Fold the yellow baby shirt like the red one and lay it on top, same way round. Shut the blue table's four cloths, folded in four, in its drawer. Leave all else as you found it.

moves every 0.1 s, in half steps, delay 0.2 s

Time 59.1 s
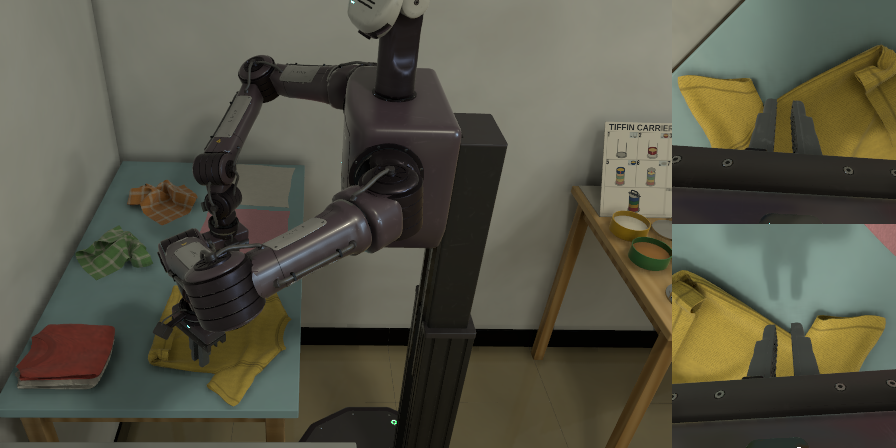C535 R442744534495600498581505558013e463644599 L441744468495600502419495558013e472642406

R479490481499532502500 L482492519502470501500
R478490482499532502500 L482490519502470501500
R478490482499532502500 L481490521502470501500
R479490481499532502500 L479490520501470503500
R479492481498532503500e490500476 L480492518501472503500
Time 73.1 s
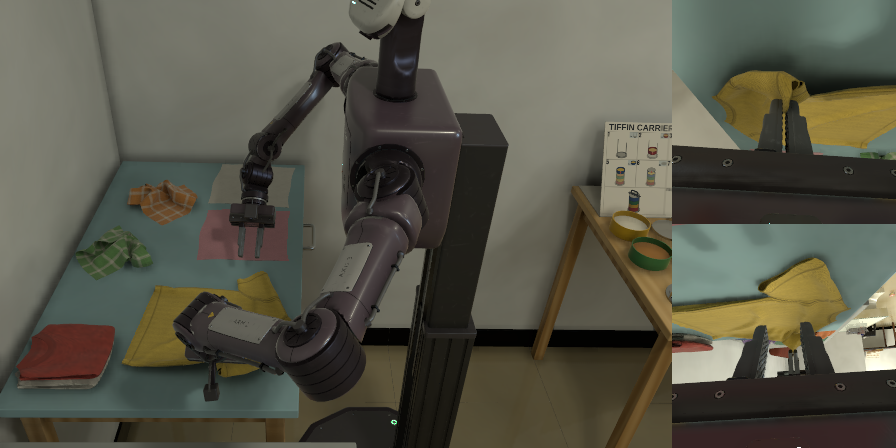C535 R458738547498562421600500497030e508645635 L457738465501586551400500502003e503646383

L501480523472500502500
L503486531470502501500
L504488537468502500500
L503490538468500500500e407492575
L503490538470500501500e408476585
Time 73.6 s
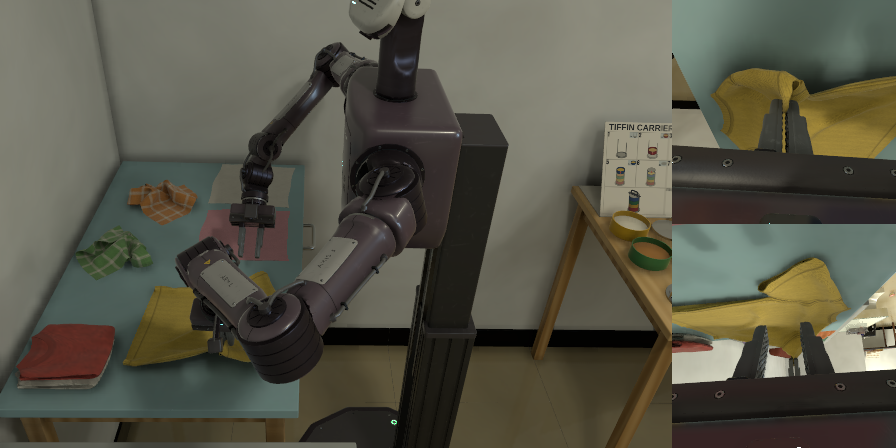C535 R458738547498562421600500497030e508645635 L457733472501597525400500503003e486646393

L504488537470500501500e414468594
L503490527477498501500e438476579
L502494511490498500500e473486540
hold
L503500495
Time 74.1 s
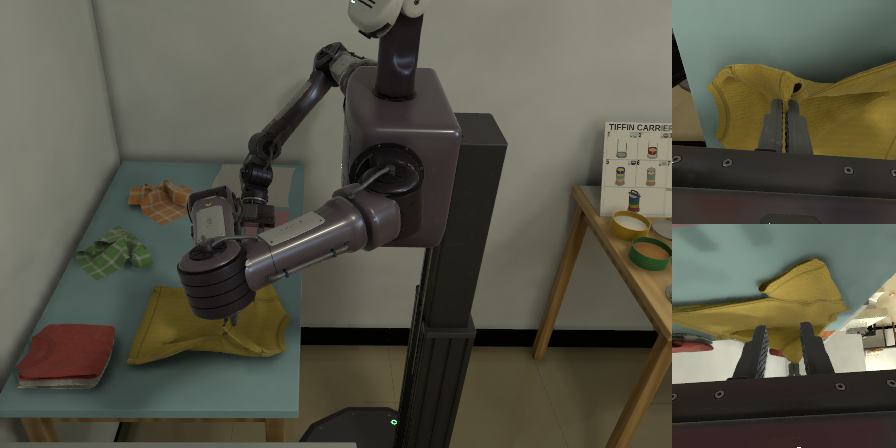C535 R457738547498561421600500497030e508645635 L457730481500600500400500503003e468640412

hold
hold
hold
hold
hold
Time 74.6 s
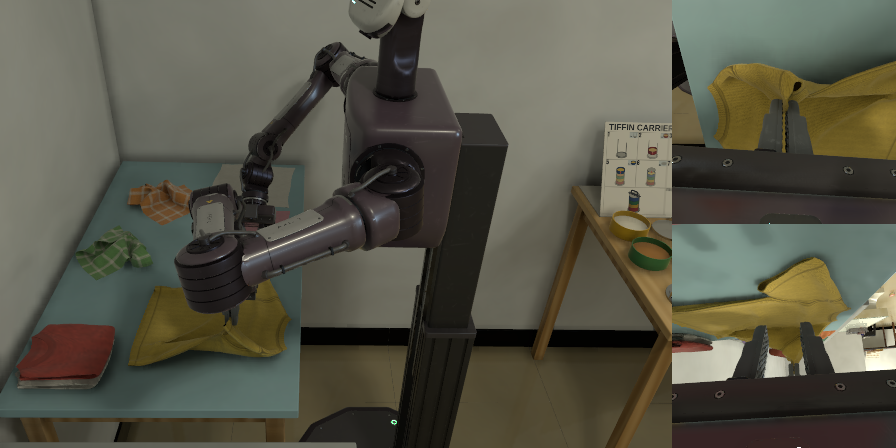C535 R457738547498562421600500497030e508645635 L458730481500600500400500502003e468640412

L503504509493500500500e480490532
L504510519487500501500e465480561
L502512526484500501500e463478574
L502512526484500501500e469480573
L503512524484500501500e473476578
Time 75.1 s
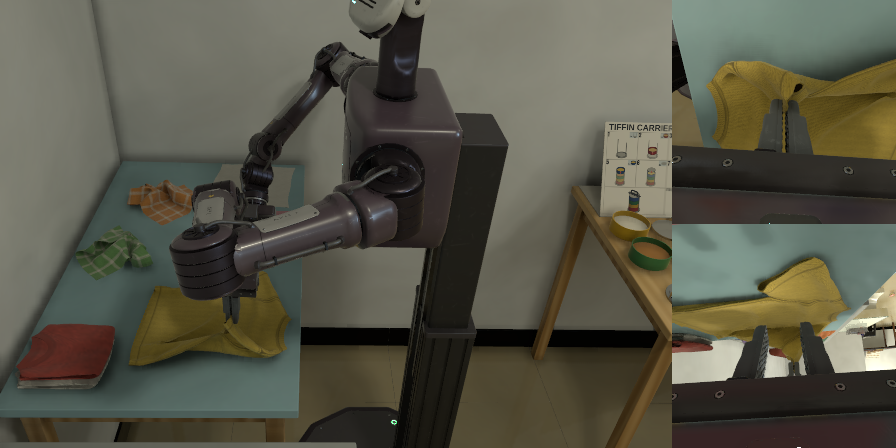C535 R458738547498562421600500497030e508645635 L458732484500600494400500502003e462637423

L504512522486500500500e477476579
L502510521486500500500e484480579
L502512521486500500500e488484577
L504518519487500501500e493488573
L502520518490500500500e498488569
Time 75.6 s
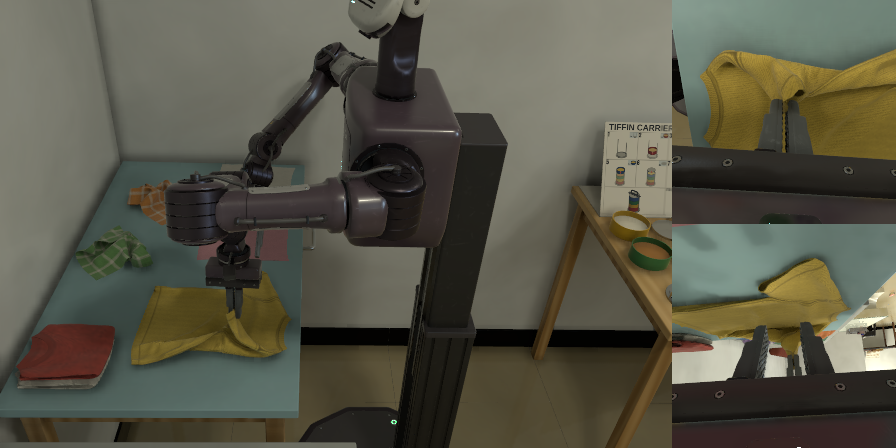C535 R457738547498562421600500497030e508645635 L458735491500598479400500502003e457631445

L502520518492500502500e502494564
L503522517492500502500e505496564
L503522517490500500500
L501522516490500500500
L503522517490500500500
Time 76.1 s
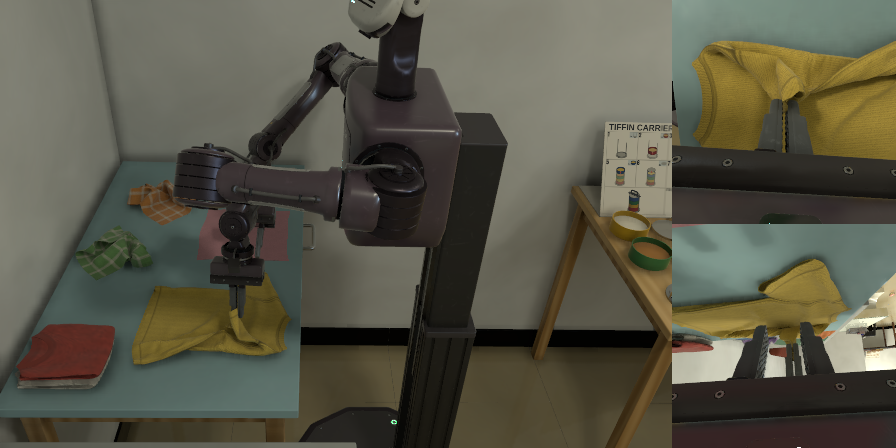C535 R458738547498561421600500497030e508645635 L458742497499595468400500502003e458630463

L503520517492500502500
L503512509
hold
L502500497500500500500
hold
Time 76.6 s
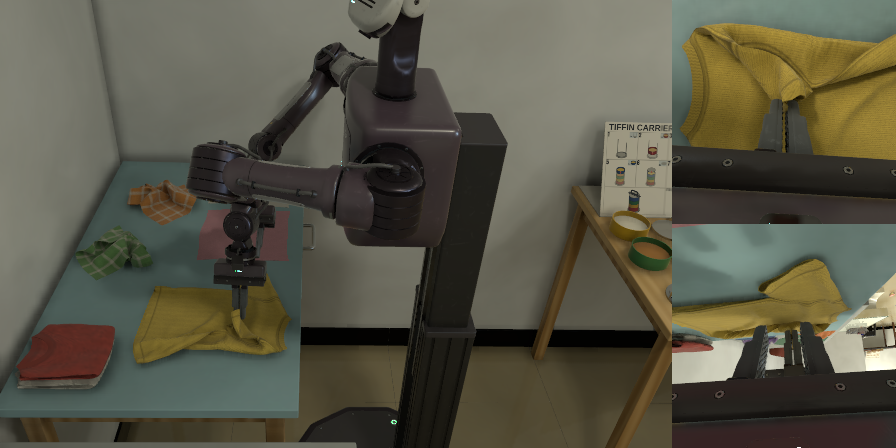C535 R457738547498561421600500497030e508645635 L458746501499593462400500502003e459635471

hold
hold
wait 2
L503500495
hold
hold
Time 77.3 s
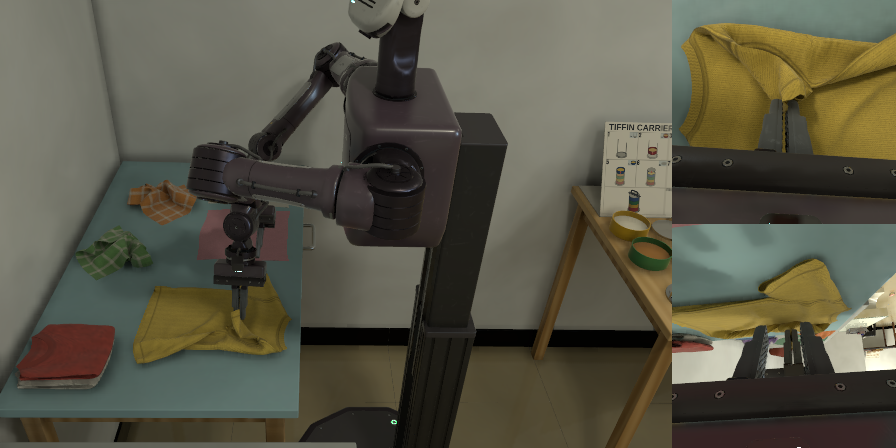C535 R457738547498561421600500497030e508645635 L458747501499593462400500502003e459635471

hold
L503498499500500500510
L503498499500500500508
hold
hold
L502498497500500500509
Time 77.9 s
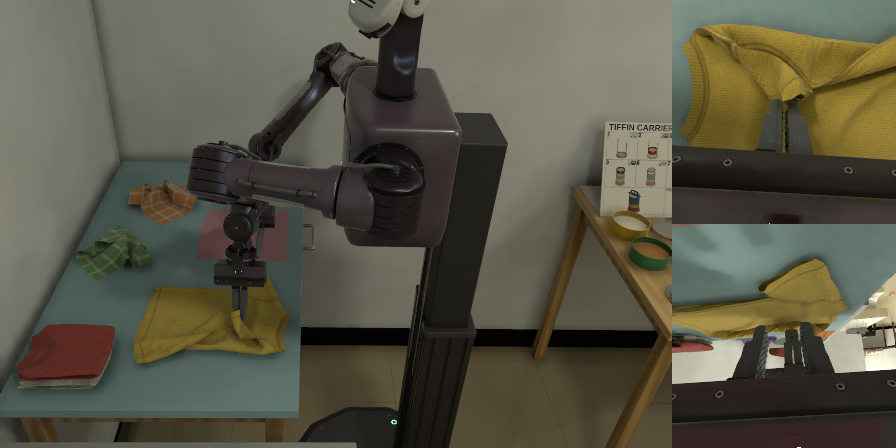C535 R457738547498561421600500497030e508645635 L458747501499593462400500502013e459635471

hold
L501500498
L501500498
hold
hold
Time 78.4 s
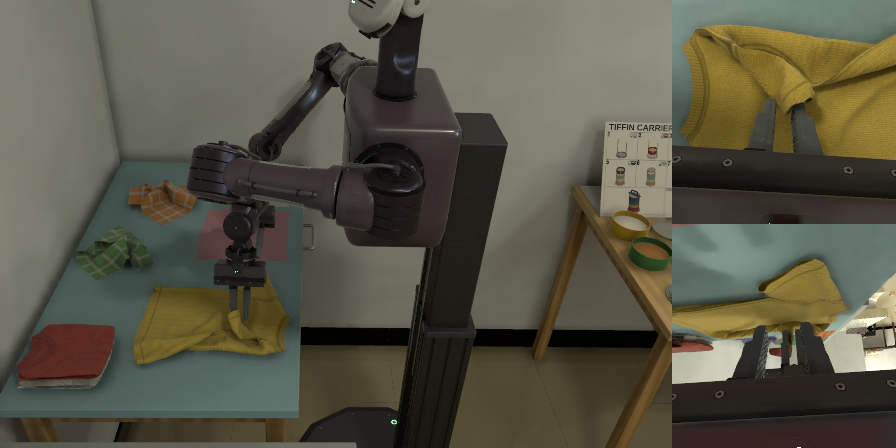C535 R457738547498561421600500497030e508645635 L458747501499593462400500502022e459635471

L502498497500500500511
hold
hold
hold
L502490501504500501500
L503476502512500501500
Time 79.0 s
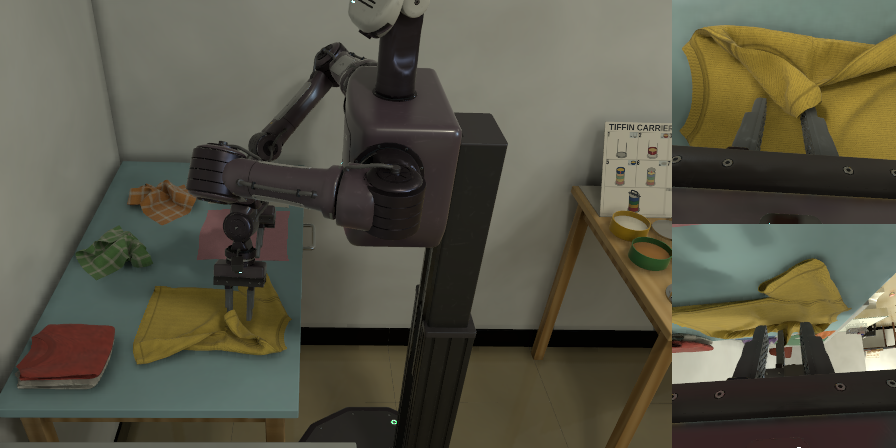C535 R457738547498561421600500497030e508645635 L458747500499593462400500502033e459635471

L503466502514500500500
L502464501514500500500
L502470487520500499496
L504482462526500498500
L507490444529500500493e503476376
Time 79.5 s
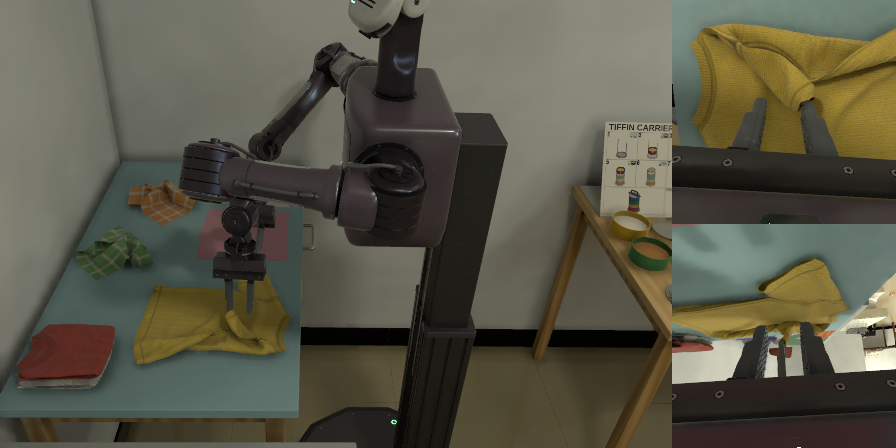C535 R458738547498561421600500497030e508645635 L458739500499597475400500503033e457628458

L509492438530500499500e515478372
L509492438530500499500e529484367
L509490441530500499496e543496367
L509492455524500500500e544508394
L505496479e525510447
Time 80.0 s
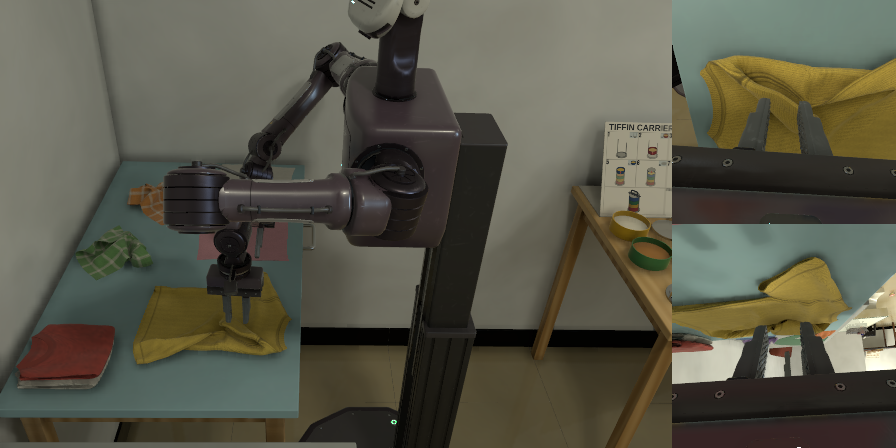C535 R457738547498562421600500497030e508645635 L460737486500600500400500503022e463624422

Le504506491
L502500501
hold
hold
hold
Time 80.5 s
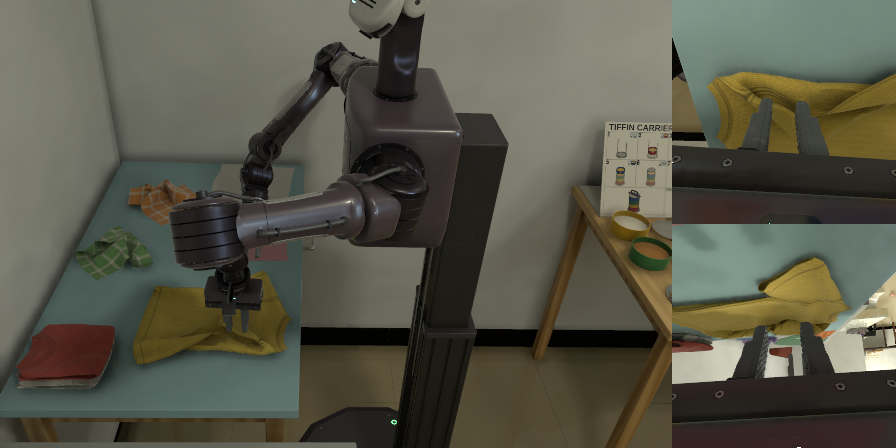C535 R457738547498561421600500497030e508645635 L460736482500600508400500503022e466625415

hold
L502498497
hold
hold
hold
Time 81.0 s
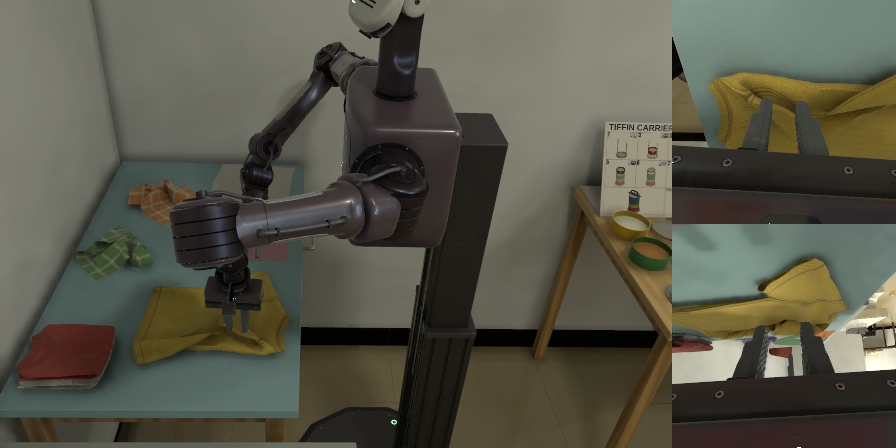C535 R457738547498561421600500497030e508645635 L460736482500600508400500503022e466625415

L497504501499486497500
L492508504501472496497
L491510506501468496500
L491510506501470496500
L491510506498470496500
L493508507498470496500
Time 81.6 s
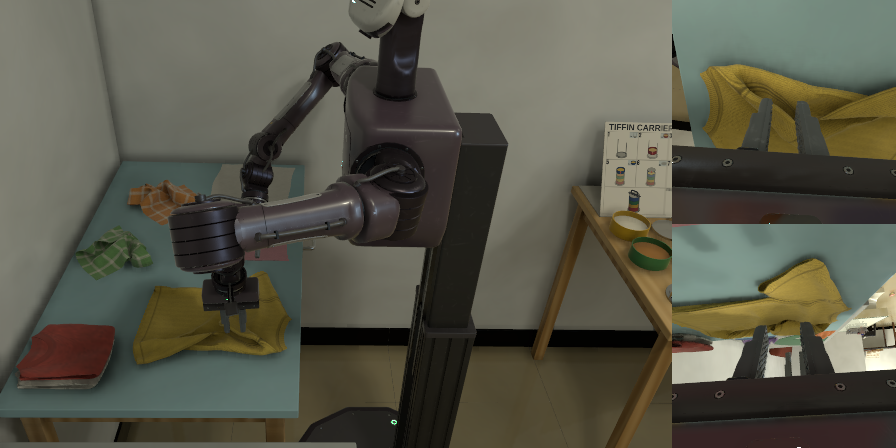C535 R457738547498562421600500497030e508645635 L458738483502600508401503483022e465628416

L493508507501468496500e495512511
L491510506501468496497e495510511
L491510506499470494500
L491508506499470494500
L491508506501468496500
